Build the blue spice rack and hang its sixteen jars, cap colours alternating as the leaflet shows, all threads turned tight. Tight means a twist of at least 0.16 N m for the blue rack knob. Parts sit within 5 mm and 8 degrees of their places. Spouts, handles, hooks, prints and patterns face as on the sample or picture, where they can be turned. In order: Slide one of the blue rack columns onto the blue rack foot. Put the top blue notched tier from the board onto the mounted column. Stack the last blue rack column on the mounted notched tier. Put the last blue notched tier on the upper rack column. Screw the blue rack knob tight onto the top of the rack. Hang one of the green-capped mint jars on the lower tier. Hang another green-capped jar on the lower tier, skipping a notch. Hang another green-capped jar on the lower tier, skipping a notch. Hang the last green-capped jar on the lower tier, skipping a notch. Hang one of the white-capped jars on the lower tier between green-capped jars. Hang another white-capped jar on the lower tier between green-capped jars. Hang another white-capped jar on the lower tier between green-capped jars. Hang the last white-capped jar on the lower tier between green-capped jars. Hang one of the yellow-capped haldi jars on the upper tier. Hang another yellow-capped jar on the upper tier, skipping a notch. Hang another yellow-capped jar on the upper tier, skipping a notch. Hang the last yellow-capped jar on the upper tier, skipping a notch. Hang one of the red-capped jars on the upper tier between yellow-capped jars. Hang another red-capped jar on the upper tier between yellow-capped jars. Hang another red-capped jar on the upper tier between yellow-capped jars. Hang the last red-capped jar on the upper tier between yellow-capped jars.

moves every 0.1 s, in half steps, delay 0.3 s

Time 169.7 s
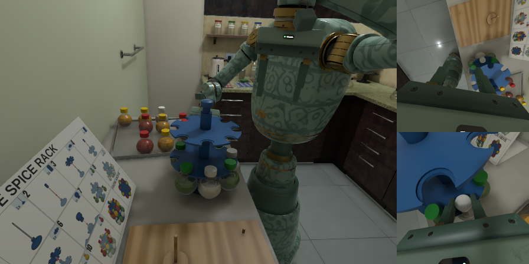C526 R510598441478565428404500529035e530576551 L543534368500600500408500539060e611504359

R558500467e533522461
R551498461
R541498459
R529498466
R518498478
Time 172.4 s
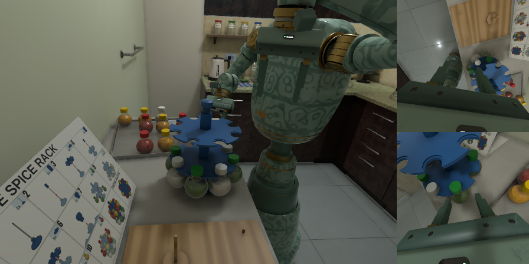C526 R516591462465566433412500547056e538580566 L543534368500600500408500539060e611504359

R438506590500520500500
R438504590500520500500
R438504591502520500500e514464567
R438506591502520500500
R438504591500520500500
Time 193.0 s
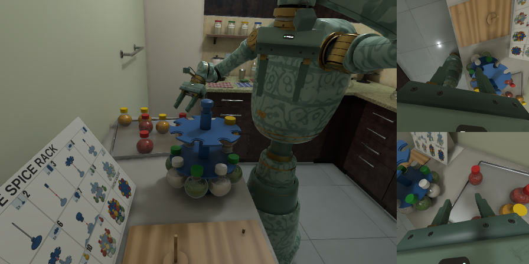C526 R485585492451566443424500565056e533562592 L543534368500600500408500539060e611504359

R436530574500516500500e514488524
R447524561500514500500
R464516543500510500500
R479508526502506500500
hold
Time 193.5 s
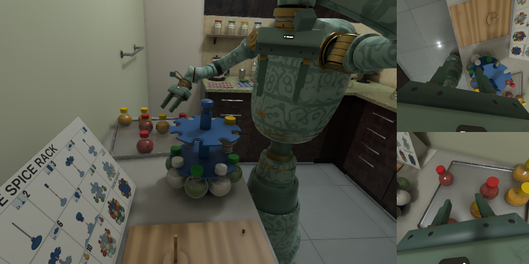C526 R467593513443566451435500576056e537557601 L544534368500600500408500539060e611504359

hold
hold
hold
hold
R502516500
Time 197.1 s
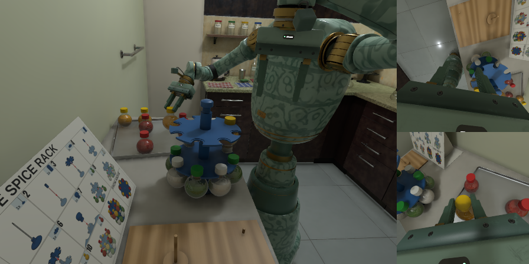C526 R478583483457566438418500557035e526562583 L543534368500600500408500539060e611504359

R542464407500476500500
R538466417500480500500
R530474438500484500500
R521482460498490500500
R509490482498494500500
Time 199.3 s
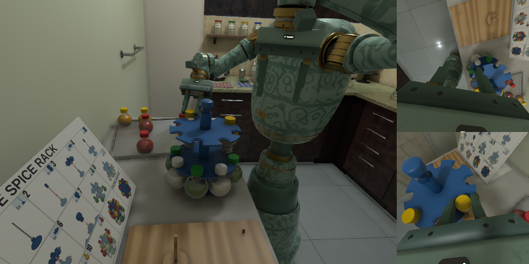C526 R498570438479566428404500529035e515559545 L544534368500600500408500539060e611504359

R552500515
R559500511
R563498504500500500500
R566498494e516518479
R566500486
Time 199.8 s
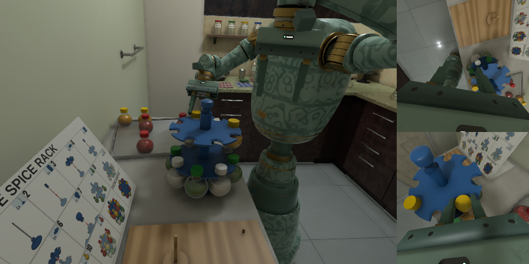C526 R507571441478566428404500529035e518563547 L543534368500600500408500539060e611504359

R562498474
R557498469
R549498463
R541500461
R529498466e517506459
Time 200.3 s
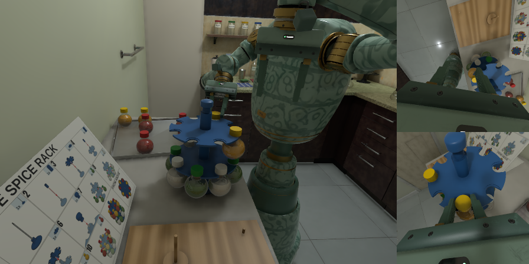C526 R523571437478566428404500529035e522566539 L544534368500600500408500539060e611504359

R518498478
R509498490
hold
hold
hold
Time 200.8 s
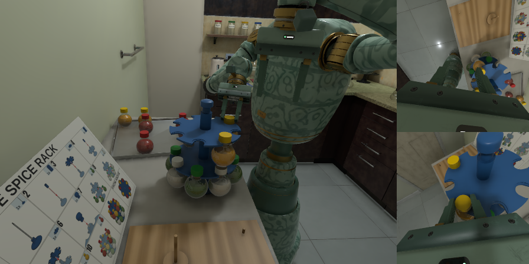C526 R532571429478566428404500529035e525567530 L544534368500600500408500539060e611504359

hold
R502500500500500500521
hold
hold
hold
R500494506
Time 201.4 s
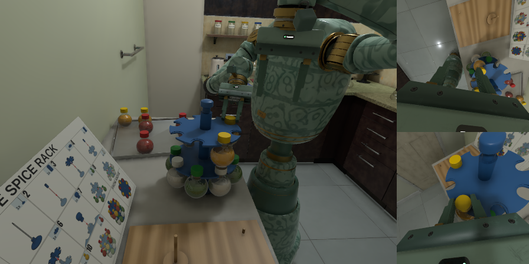C526 R532571429478566428404500529049e525567530 L543534368500600500408500539060e611504359

R504484516
R503472528
R499464543500502500500
R483474558500508500500
R460496568500514500500e492504558
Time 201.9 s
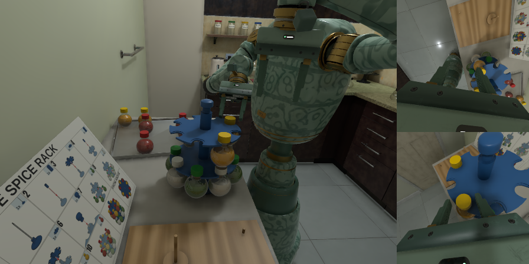C526 R532568432479566428404500529056e524567531 L544534368500600500408500539060e611504359

R440512574500518500500e498512574
R429520577500520500500
R425524578502522500500
R425526578502522500500
R426524578500522500500e511500585
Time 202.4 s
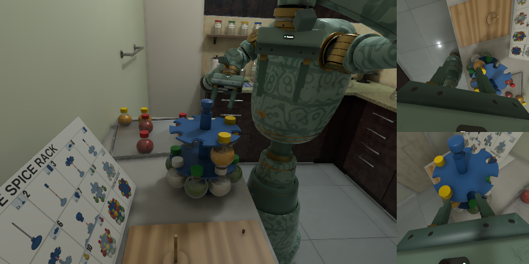C526 R521567450470565431409501541056e521567548 L544534368500600500408500539060e611504359

R426524578500522500500e516498583
R425524578500522500500e517494579
R425524578500522500500
R426524580500522500500
R426524580500522502500
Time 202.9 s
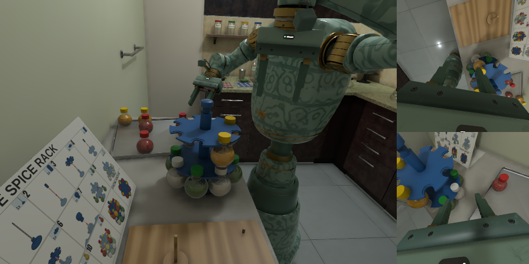C526 R503573468458566438417500556056e523567566 L544534368500600500408500539060e611504359

R426524578502522500500
R426524578502522500500
R426524578500522500500e519486546
R426524580500522500500e521488540
R426524580500522500500
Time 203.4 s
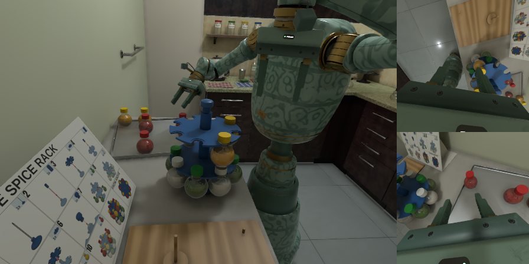C526 R481580492445566449432500573056e528561588 L544534368500600500408500539060e611504359

R426524578500522502500
R426524578500522502500
R426524578502522500500
R428522581502522500500
R428522581500522500500
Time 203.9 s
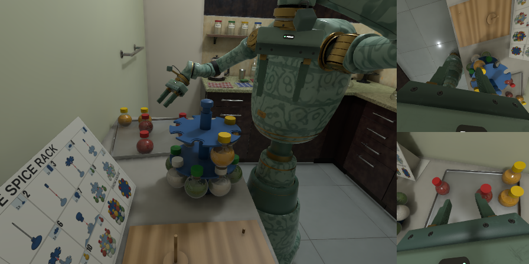C526 R461587513436565460448501585056e532557597 L544534368500600500408500539060e611504359

R431522577500520500500
R435520570500520500500
R446516557500516500500e496506491
R463512540500512500500
R480506524
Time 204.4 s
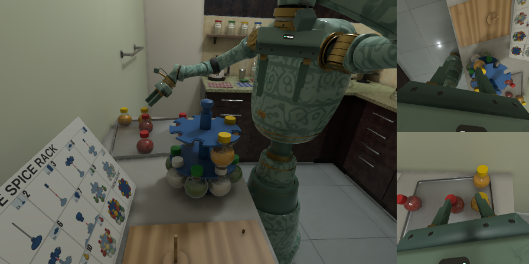C526 R443592531430566472463500593056e532554599 L543534368500600500408500539060e611504359

R492500508501502502500
R500500500
hold
hold
hold
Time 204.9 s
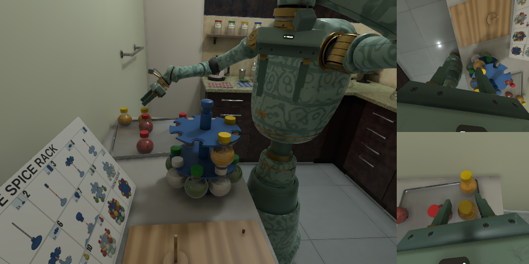C526 R436595539428566477470500595056e531555597 L543534368500600500408500539060e611504359

R502516500
R502534500
R502542500
R500538500
R500526500
R502510500
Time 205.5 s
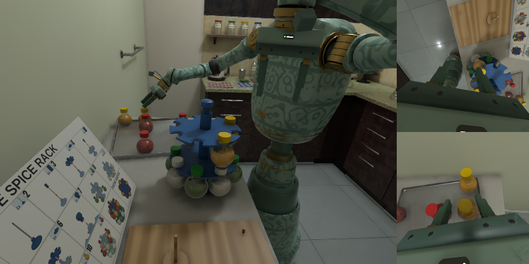C526 R436598539428565477470500595056e532557596 L544534368500600500408500539060e611504359

R502502500
hold
hold
R500498502500500500460
R500498502500500500460
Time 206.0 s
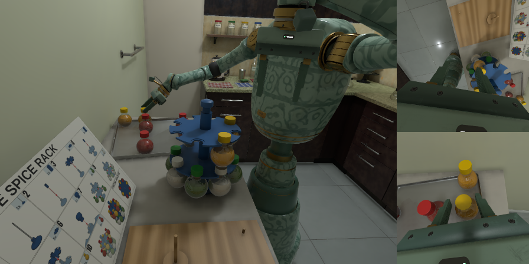C526 R436604539428565477470500595056e533559595 L543534368500600500408500539060e611504359

R500500500500500500460
hold
hold
R502498500500500500460
R502498500500500500490
R500498500500500500490
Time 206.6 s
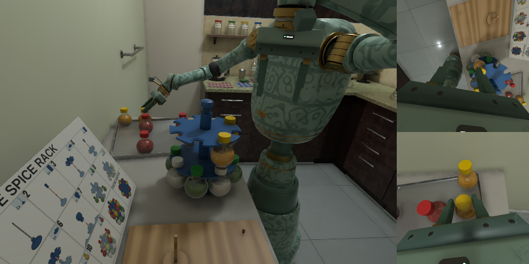C526 R436604539428566477470500595035e532559595 L543534368500600500408500539060e611504359

R500498500500500500490
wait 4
R501484502
R502464500
R503436497500496500500
R505414489500494500500
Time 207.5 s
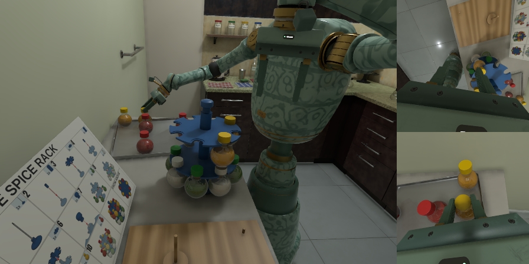C526 R436603539428566477470500595035e532558595 L543534368500600500408500539060e611504359

R515404473500488500500
R528408454498482500500
R542426432500478500500
R552446416500474500500
R560468404500472500500e487510478
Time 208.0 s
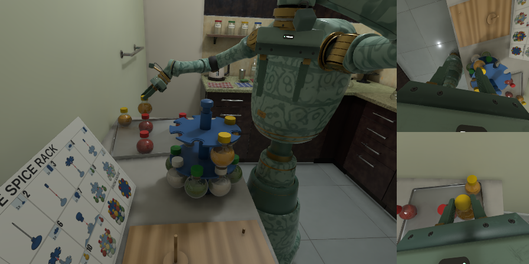C526 R440582533430566471462500592035e530550599 L543534368500600500408500539060e611504359

R560484402498470500500e487518472
R560492400498470500500e484520467
R562490400500470500500e481518462
R562490400500470500500
R562490400500470500500
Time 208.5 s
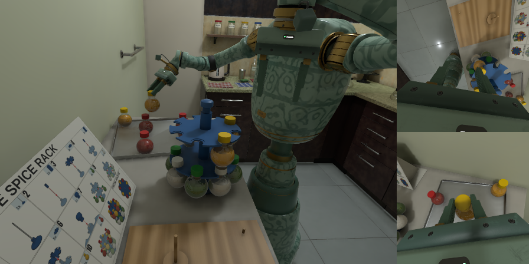C526 R453574512438566457442500582035e527550596 L544534368500600500408500539060e611504359

R562492400498470500500
R562492400500470500500
R562490402500472500500
R564490403500472500500e482514433
R564490403498470500500e485514430
